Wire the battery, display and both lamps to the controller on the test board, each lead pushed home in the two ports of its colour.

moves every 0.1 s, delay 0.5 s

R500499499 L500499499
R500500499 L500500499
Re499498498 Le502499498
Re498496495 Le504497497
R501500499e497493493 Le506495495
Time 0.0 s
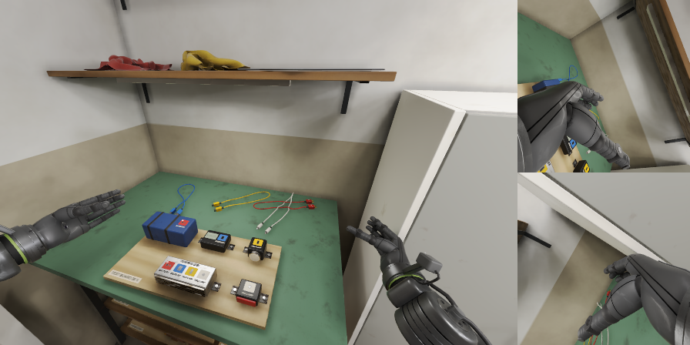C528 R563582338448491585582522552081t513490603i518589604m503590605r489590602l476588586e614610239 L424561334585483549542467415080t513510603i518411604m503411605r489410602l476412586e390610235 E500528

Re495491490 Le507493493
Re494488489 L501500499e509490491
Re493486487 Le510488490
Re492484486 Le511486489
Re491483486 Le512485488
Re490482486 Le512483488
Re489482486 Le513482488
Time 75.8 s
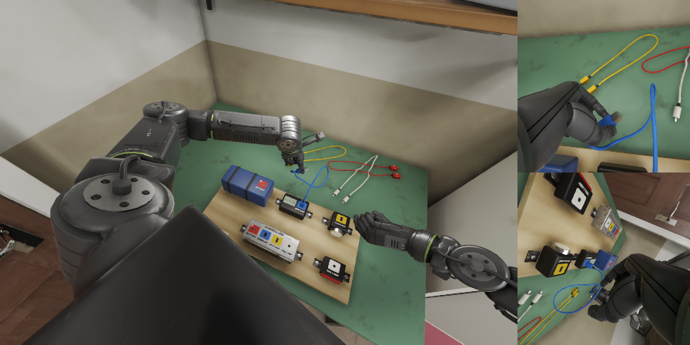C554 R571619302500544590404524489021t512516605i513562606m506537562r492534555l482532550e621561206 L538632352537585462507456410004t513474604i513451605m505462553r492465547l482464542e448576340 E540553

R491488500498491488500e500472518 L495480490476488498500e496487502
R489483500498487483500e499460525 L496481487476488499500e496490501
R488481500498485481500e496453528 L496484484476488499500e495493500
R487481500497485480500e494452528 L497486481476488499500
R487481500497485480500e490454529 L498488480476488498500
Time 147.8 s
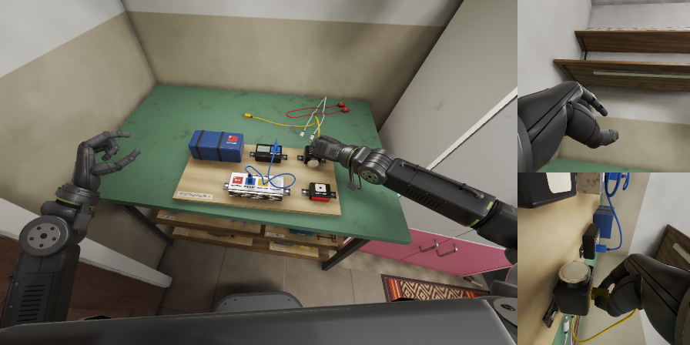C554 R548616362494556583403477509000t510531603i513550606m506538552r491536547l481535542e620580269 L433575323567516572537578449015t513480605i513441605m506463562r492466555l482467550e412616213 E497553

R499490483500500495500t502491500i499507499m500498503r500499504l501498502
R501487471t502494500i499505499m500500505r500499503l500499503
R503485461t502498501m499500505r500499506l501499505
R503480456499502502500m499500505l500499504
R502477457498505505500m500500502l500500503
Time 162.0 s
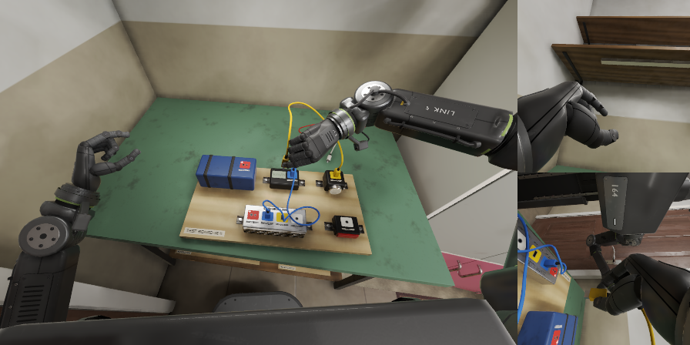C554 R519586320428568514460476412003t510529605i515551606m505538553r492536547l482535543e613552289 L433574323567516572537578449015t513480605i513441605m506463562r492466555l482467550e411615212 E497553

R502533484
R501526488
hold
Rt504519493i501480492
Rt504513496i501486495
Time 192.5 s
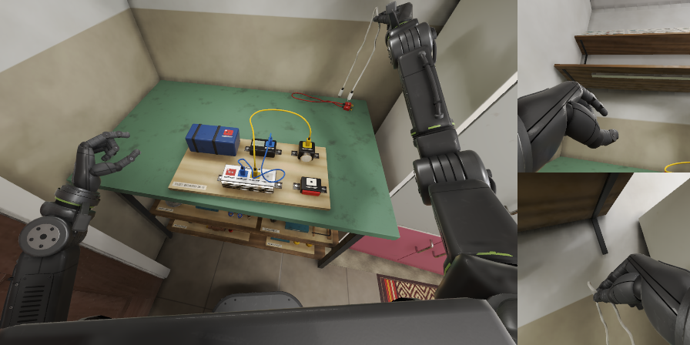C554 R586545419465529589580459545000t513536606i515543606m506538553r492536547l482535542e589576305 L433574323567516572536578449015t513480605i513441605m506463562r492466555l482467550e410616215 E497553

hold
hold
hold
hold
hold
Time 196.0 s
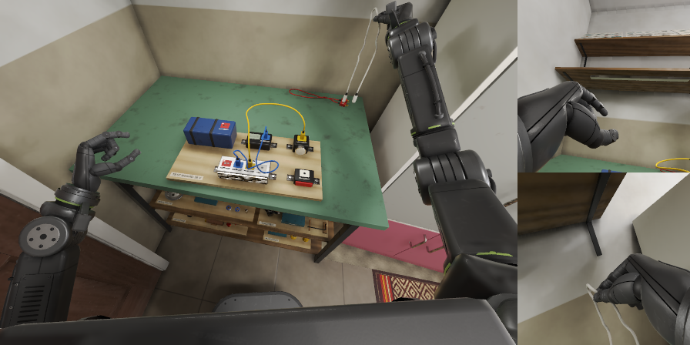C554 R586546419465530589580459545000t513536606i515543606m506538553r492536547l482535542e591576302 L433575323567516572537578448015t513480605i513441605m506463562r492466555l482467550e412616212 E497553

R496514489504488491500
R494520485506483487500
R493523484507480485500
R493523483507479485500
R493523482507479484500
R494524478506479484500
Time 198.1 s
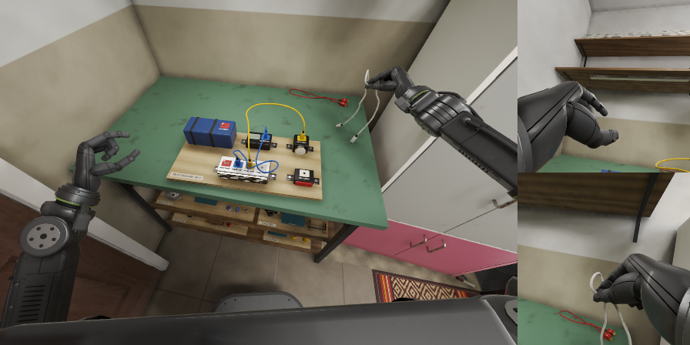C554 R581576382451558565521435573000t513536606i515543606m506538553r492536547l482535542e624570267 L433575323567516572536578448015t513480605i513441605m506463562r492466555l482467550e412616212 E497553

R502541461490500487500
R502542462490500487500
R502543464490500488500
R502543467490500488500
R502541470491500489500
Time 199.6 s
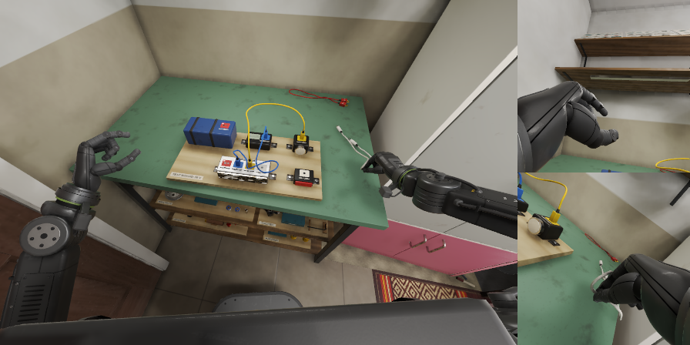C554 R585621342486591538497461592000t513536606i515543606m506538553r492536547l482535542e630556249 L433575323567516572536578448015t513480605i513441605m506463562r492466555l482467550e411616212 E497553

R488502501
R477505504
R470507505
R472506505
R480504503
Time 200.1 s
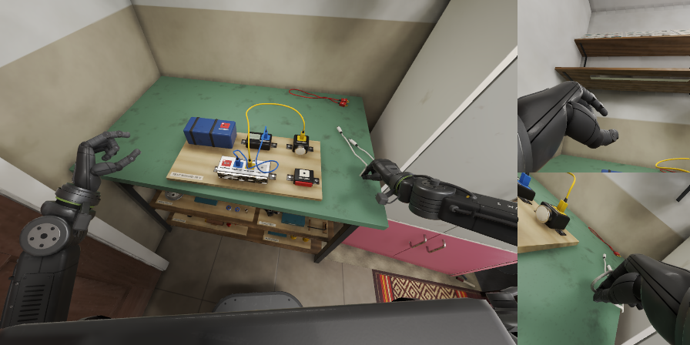C554 R586625340490593536496463593000t513536606i515543606m506538553r492536547l482535542e630557249 L433575323567516572536578448015t513480605i513441605m506463562r492466555l482467550e411616212 E497553

hold
hold
hold
hold
hold
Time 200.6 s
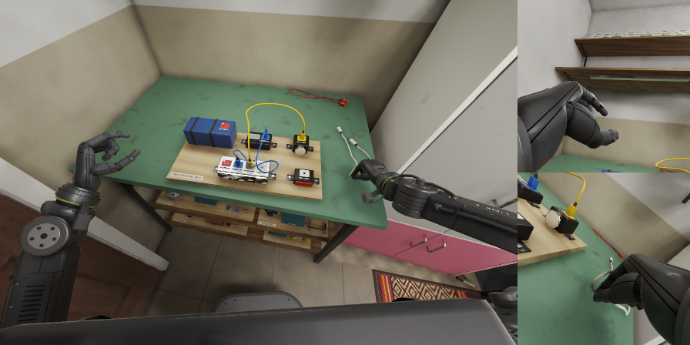C554 R578627341490593536496464593000t513536606i515543606m506538553r492536547l482535542e629566251 L433575323567516572537578448015t513480605i513441605m506463562r492466555l482467550e411616212 E497553

Rt501515494
Rt500508497i501492497m500499502r500500501l500500501
Rt500493499i499506500m500500505r500498505l501499504
Rt500485499i498517500m500498507l501497505
Rt500482499i498518500m500500505r500499507l501498506
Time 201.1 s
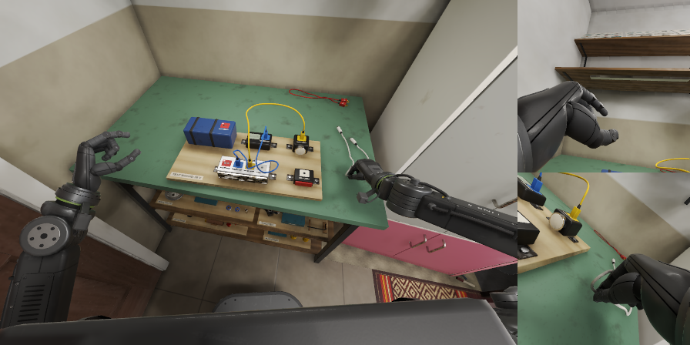C554 R576628342490593536496464593000t513536606i515543606m506538553r492536547l482535542e628569251 L433575323567516572537578448015t513480605i513441605m506463562r492466555l482467550e411616212 E497553

Rt500485499i499514499
Rt499493500i499505500m500500502
Ri500501500m500500502r500500501l500500501
Rm500499502
Rt500501500
hold
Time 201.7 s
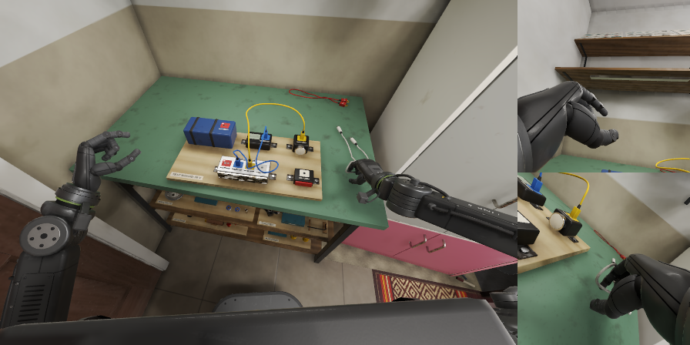C554 R576628342490593536496464593014t513521605i513559606m506537559r492534553l483532548e628569251 L433575323567516572537578448015t513480605i513441605m506463562r492466555l482467550e411616212 E497553

R499498498
R499496497
R500490495
R502482494
R504470494
R506460497
R509455506500503503500
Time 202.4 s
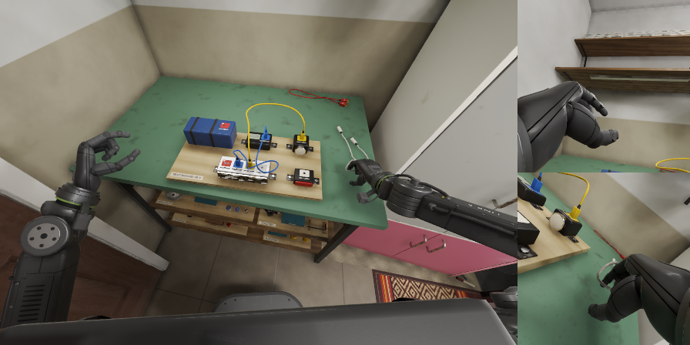C554 R576627342490593536496464593019t512517605i513561605m506536562r492534555l482532550e628569251 L433575323567516572537578448015t513480605i513441605m506463562r492466555l482467550e411616212 E497553

R512457516501507507500
R513467524501512511500
R512478527502516514500
R511488528502519515500
R510493528503520516500
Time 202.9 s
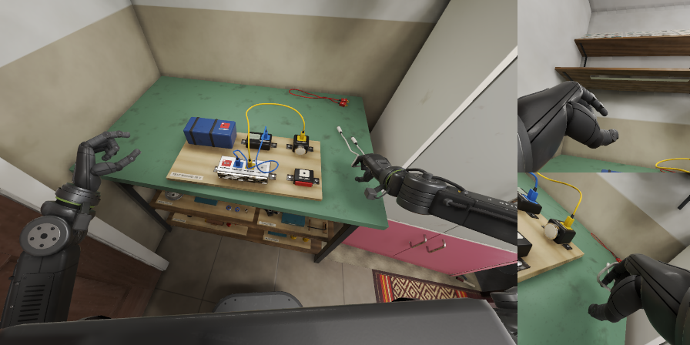C554 R577618340490593536497463593019t512517605i513561605m506536562r492534555l482532550e630561250 L433575323567516572537578449015t513480605i513441605m506463562r492466555l482467550e411616212 E497553

R509497528503520516500
R509499528503520517500
R509501527502520517500
R509502527502520517500
R508504527503521516500
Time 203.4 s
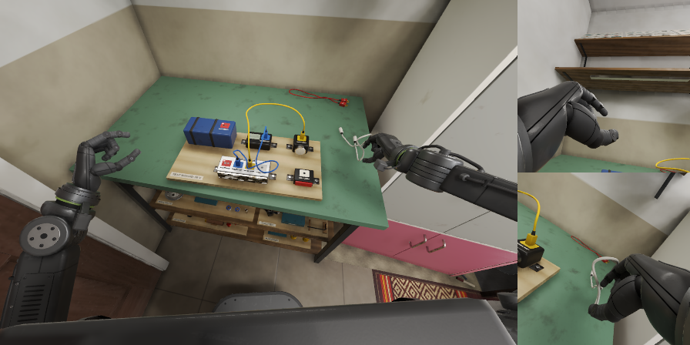C554 R581608349483591539515463592019t512517605i513561605m506536562r492534555l482532550e630560251 L433575323567516572537578448015t513480605i513441605m506463562r492466555l482467550e411616212 E497553

R508507527503521516500
R508509527503521516500
R508511526503520516500e479531519
R507513525502520516500
R507514524502520516500
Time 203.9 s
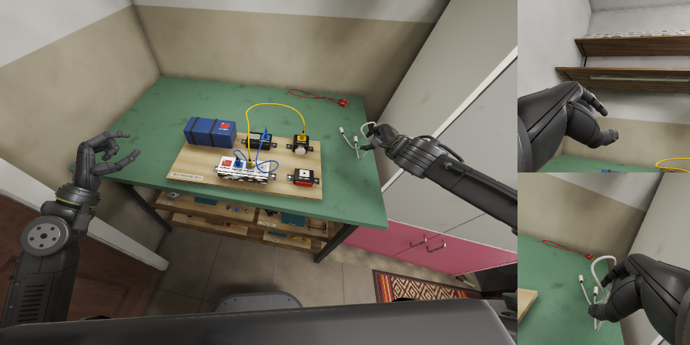C554 R585608361474584548550469581019t512517605i513561605m506536562r492534555l482532550e626573256 L433575323567516572536578448015t513480605i513441605m506463562r492466555l482467550e411616212 E497553

R506516523502521516500
R506518522503521516500
R506522522503520515500
R506525520503518514500
R504527515502512510500
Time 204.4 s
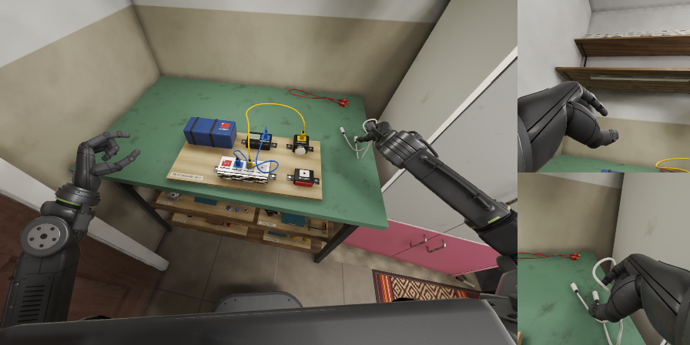C554 R588611371471577557573479565019t512517605i513561605m506536562r492534555l482532550e619586263 L433575323567516572537578448015t513480605i513441605m506463562r492466555l482467550e412616212 E497553

R502527509
R501520503
R500512500
R500505499500501500500
hold
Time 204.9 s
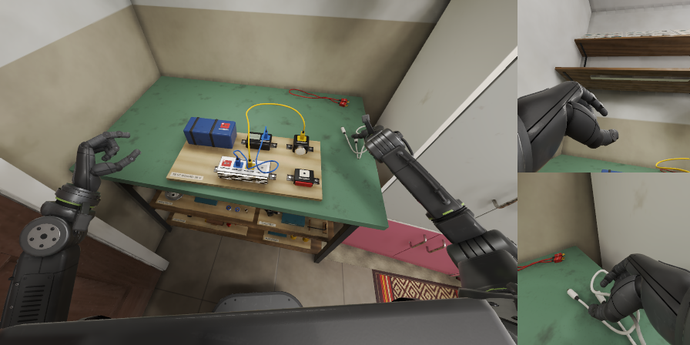C554 R591618380471569566590496543019t512517605i513561605m506536562r492534555l482532550e608597270 L433575323567516572537578448015t513480605i513441605m506463562r492466555l482467550e412616212 E497553

hold
hold
hold
R500499501500507500500
R501499503499515500500e485505514
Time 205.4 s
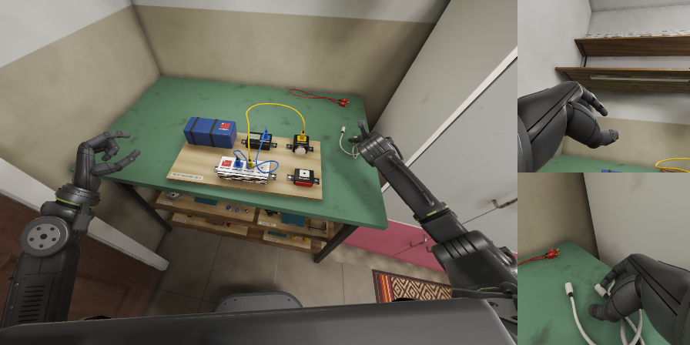C554 R591626383472567569593500538019t512517605i513561605m506536562r492534555l482532550e604601271 L433575323567516572537578448015t513480605i513441605m506463562r492466555l482467550e412616212 E497553

R502499505498521500500
R502500506498524500500
R502500506498525499500
R502500506498525499500
R501498508498525499500
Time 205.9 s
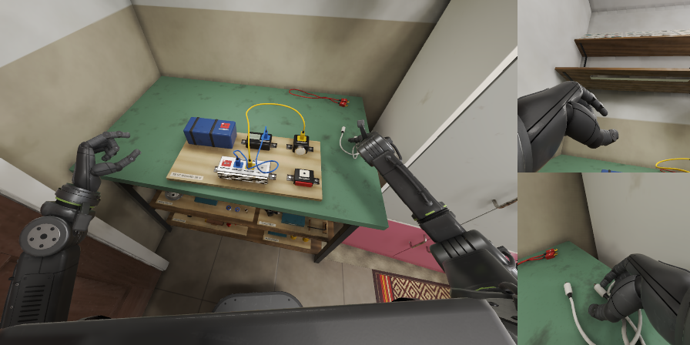C554 R591626383474567569594500535019t512517605i513561605m506536562r492534555l482532550e603601272 L433575323567516572537578449015t513480605i513441605m506463562r492466555l482467550e412616212 E497553

R500496508499524500500e438516525
R501499505498518500500e439519517
R500503500498511500500e452518508
hold
R501502497
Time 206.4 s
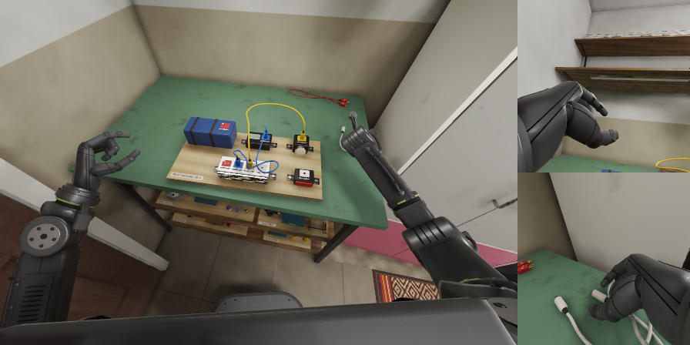C554 R593626386497569572600500504019t512517605i513561605m506536562r492534555l482532550e594604280 L433575323567516572537578448015t513480605i513441605m506463562r492466555l482467550e412616212 E497553

Rm499500501
hold
hold
hold
R501499500500506500500e488499506
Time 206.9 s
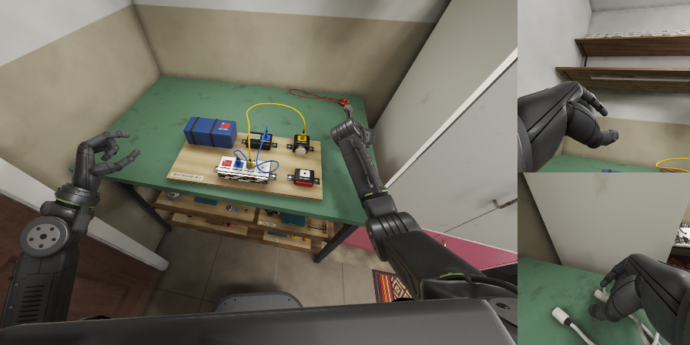C554 R594626387510571570599500486019t512517605i513561605m506536562r492534555l482532550e577609286 L433575323567516572537578448015t513480605i513441605m506463562r492466555l482467550e412616212 E497553

R501499500501512500500e472499511
R501500500501517500500e459497516
R500501500501519500500e453494519
R500501499500520499500e454489521
R499501499500519499500e459485521
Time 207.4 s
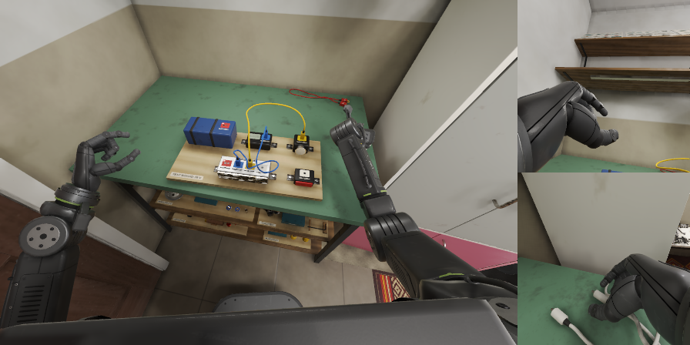C554 R594626387511571570599500485019t512517605i513561605m505536563r492534555l482532550e576609286 L433575323567516572537578448015t513480605i513441605m506463562r492466555l482467550e412616212 E497553

R499501499500514499500
hold
R500500499500504500500
R500500499
hold
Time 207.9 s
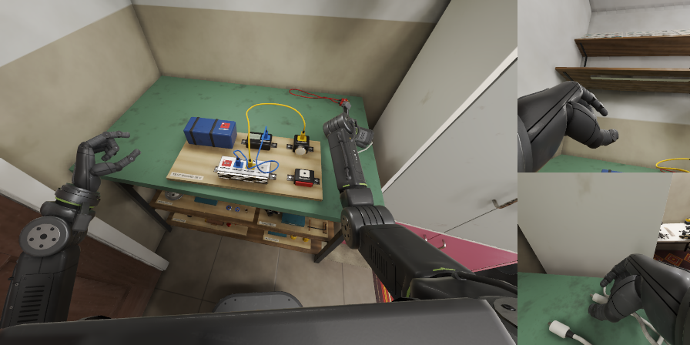C554 R595626387526570567593500464019t512518605i513561605m505536563r492534555l482532550e563608291 L433575323567516572537578449015t513480605i513441605m506463562r492466555l482467550e412616212 E497553

hold
hold
hold
hold
R502504498500501500500t500502500i500497500
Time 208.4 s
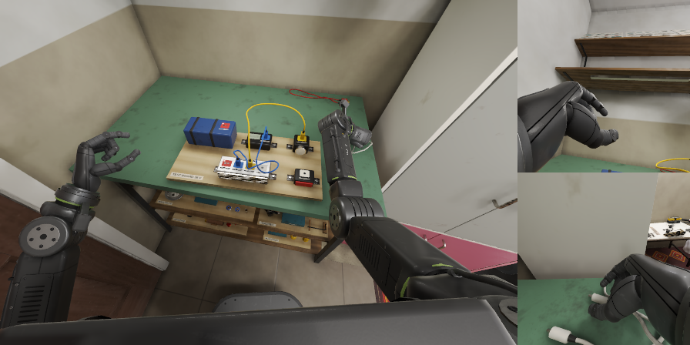C554 R595627387532570564589500455019t512518605i513561605m505536563r492534555l482532550e556605295 L433575323567516572537578449015t513480605i513441605m506463562r492466555l482467550e412616212 E497553

R503509497500503500500t501511498i501489498m500500499r500500499l500501499
R504514497500504500500t500502500i500498500r500500501l500501500
R503515498500504500500t500507499i500494499r500499500
R502512498t501517495i502484495m501500498r500500498l500500499
Rt500503499i500496499m500501500r500500499l500499500
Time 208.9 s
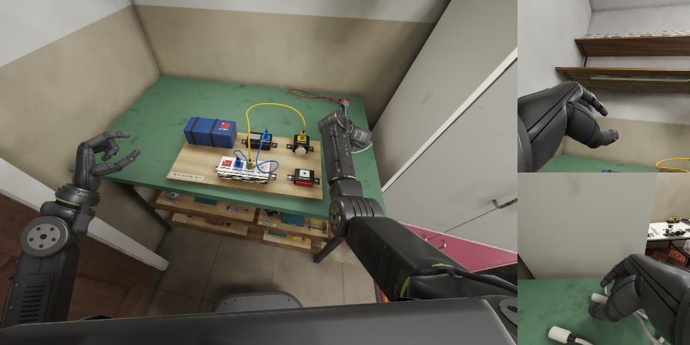C554 R595627387532570564589500455019t512518605i513561605m505536563r492534555l482532550e556605295 L433575323567516572537578449015t513480605i513441605m506463562r492466555l482467550e412616212 E497553

R500503499501501500500t500494501i499506501m500501501r500500501
Rt499491502i498508502m500501502l500500501
Ri498508502m500500502
R501501499t499495501i498508502m500500502
Ri498508502
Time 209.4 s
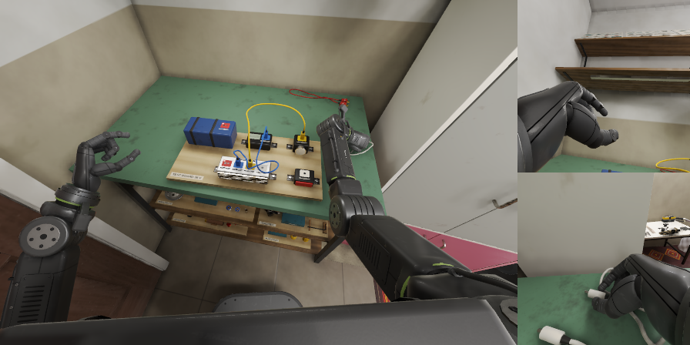C554 R596631387535570562587500451001t513530603i514549604m505536561r492534554l482533549e556604296 L433575323567516572537578448015t513480605i513441605m506463562r492466555l482467550e412616212 E497553

Rt499500500i499505501
Rt500506500i500497501m500500499
Ri500496500
Rt499506500i500495500
Rt499505500i500494500
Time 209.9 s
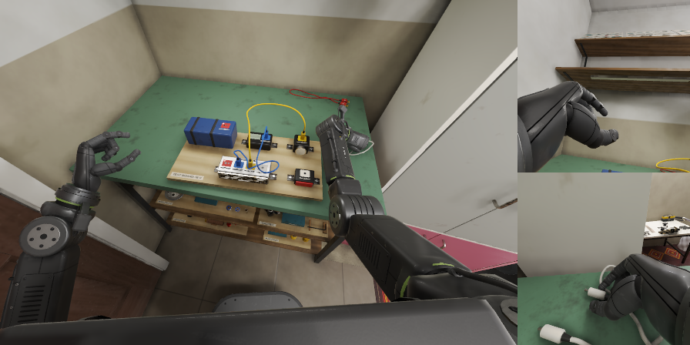C554 R596632387536569563587500451011t513521605i513554605m505537563r492533556l482533550e556604296 L433575323567516572537577449015t513480605i513441605m506463562r492466555l482467550e412616212 E497553

Rt499505500
Rt500504499i501496499
Rt500512497i502487496m500500499r500500499l500500499
Rt501519493i503481492m500500497r500500497l501500498
Rt501521492i504478491
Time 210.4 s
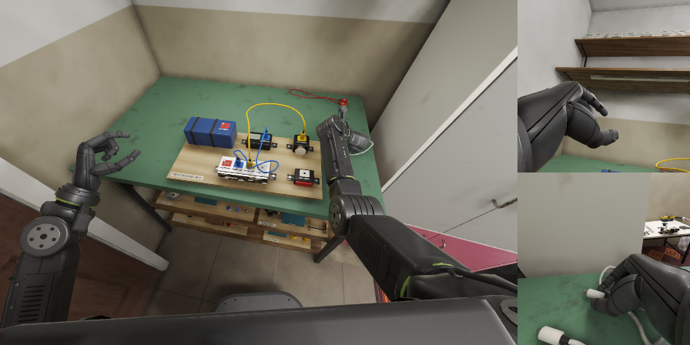C554 R596632387536569563587500451005t513526605i513550606m505537562r492533556l482533550e556604296 L433575323567516572537578449015t513480605i513441605m506463562r492466555l482467550e412616212 E497553

Rt501521492m500500497l501500498
Rm500500497r500500498l501500498
Rr500500498
hold
Rm500500497r500500498l500500498
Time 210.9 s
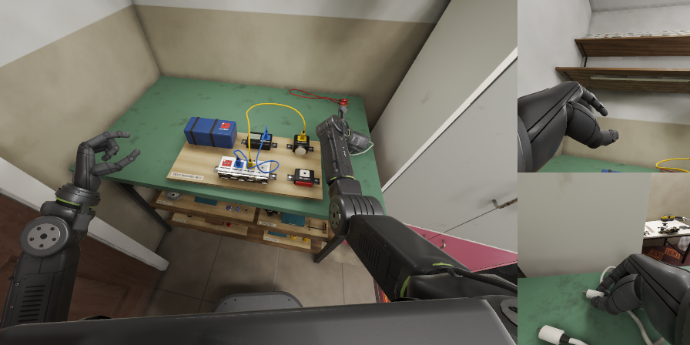C554 R596632387536569563587500451001t514528605i515548606m505537560r492533554l482533549e556604296 L433575323567516572537578449015t513480605i513441605m506463562r492466555l482467550e412616212 E497553

hold
hold
Rm500501498r500501498l500501498
hold
hold
hold
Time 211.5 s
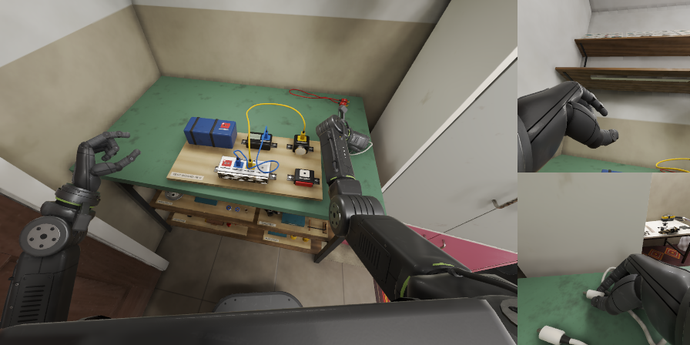C554 R596632387536569563587500451001t514528605i513548606m505537556r492533551l483533546e556604296 L433575323567516572537578449015t513480605i513441605m506463562r492466555l482467550e412616212 E497553

R499487498499499499500r499501499l500501499e493502499
R496473496499496498500e487505496
R494467494499491494500e484512489
R492469492498486490500t502519493i504481492r500501499
R491475490498482487500t502521492i504479491
R491479491498480485500r500501499
R490481491498479485500
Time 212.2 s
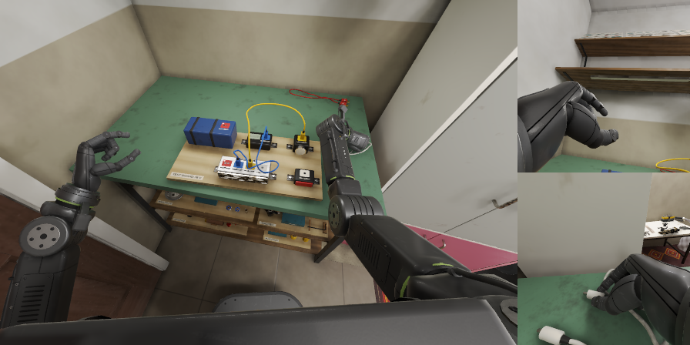C554 R596630387535569563587500451002t513528605i513548606m505538553r492535548l482534543e556604296 L433575323567516572537578448015t513480605i513441605m506463562r492466555l482467550e412616212 E497553

R490482491498478485500
R489482490498478485500e518520472
R489482490498478485500e522517473
R489483490498478485500
R489483491498478485500
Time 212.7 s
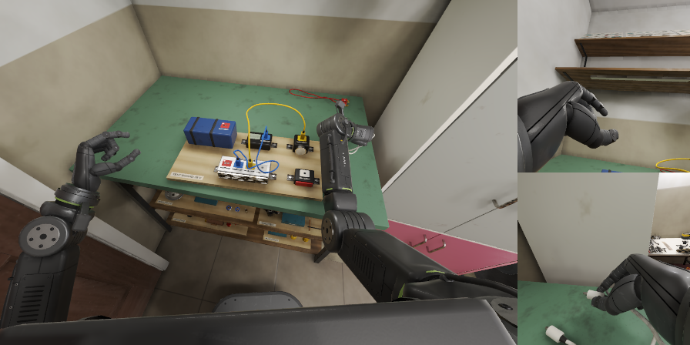C554 R592619384532567568594486470002t513529605i513548606m505538553r491536547l482535543e552610289 L433575323567516572537578449015t513480605i513441605m506463562r492466555l482467550e412616212 E497553

R489483491498478485500e531509476
R489483491498478485500e534507478
R489483490498478485500e535504479
R489483490498478486500e534502480
R489483490498478486500
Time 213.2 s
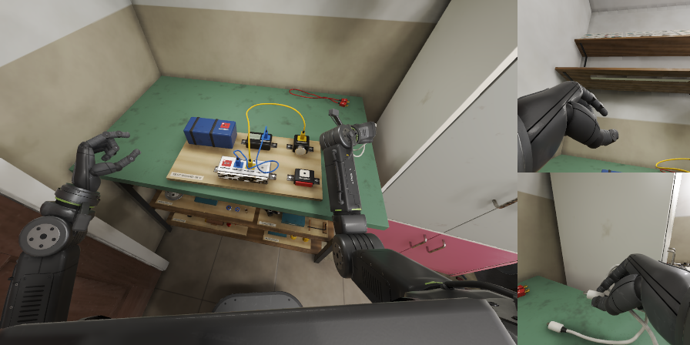C554 R588613381524563574594467498002t513529605i513548606m505538553r491536547l482535543e558618278 L433575323567516572537578449015t513480605i513441605m506463562r492466555l482467550e412616212 E497553

R489482491498478486500
R489482491498478486500
R490482491498478485500
R490482491498478485500
R489482490498478485500
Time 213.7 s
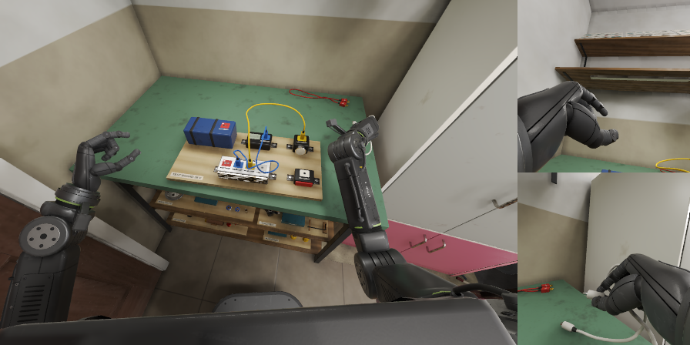C554 R583606378514562577582449525002t513529605i513548606m505538553r491536547l482535543e570621270 L433575323567516572537578449015t513480605i513441605m506463562r492466555l482467550e412616212 E497553

R489482491497478486500
R490483491497479487500
R493487493498485490500
hold
Rt502518494i503482493
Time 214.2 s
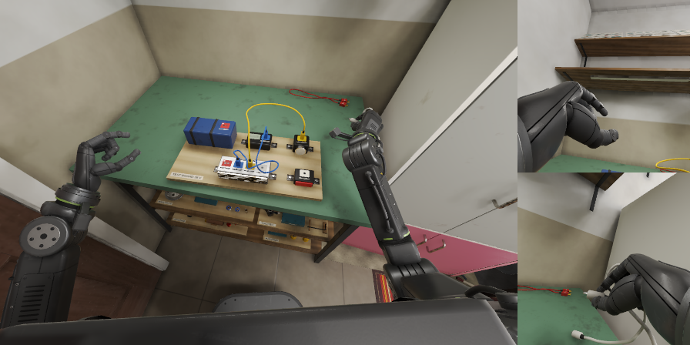C554 R579600375504562578560436548002t513529605i513548606m505538553r491536547l482535542e584618264 L433575323567516572537578449015t513480605i513441605m506463562r492466555l482467550e412616212 E497553

Rt501513496i502487495m500500499
R500499499500499500500t501511497i501489496
Rm500499500e504497501
Rm500500501r500500501
Rl500500501
